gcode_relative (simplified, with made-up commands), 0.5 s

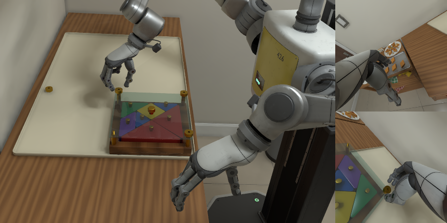R 557 -214 110, 0 -2 -100, 99 11 0, 35, tips 14 25 134, 26 76 135, 7 76 135, -11 44 71. L 472 422 234, 0 0 -100, -100 0 0, 104, tips 9 10 133, 25 -112 135, 6 -113 135, -11 -113 131. Base. Camera 714 936 810, -23 -79 -57, -97 24 6

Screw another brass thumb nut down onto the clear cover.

T1 G91 G1 X0.3 Y-0.6 Z-15.3 A0.0 B-0.1 C10.6 S22.6
T1 M100 (thumb) 1.3 6.5 -0.1
T1 M100 (index) 0.0 -5.7 0.0
T1 M100 (middle) 0.0 -8.4 0.0
T2 G91 G1 X0.3 Y-0.1 Z-0.1
